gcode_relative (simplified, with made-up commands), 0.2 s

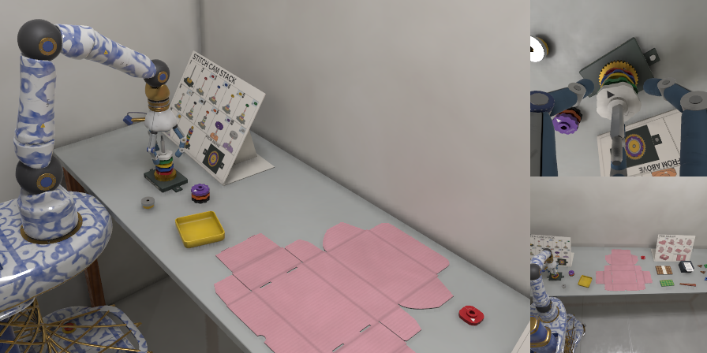R 415 0 874, 0 -1 -100, 87 49 -1, 65, tips 0 -40 147, 36 20 147, -35 20 147. Base. Camera -276 -1291 1719, 54 64 -54, 77 -63 2

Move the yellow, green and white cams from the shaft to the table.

G91 G1 X0.1 Y0.0 Z-15.4 A0.0 B0.0 C0.0 S65.7
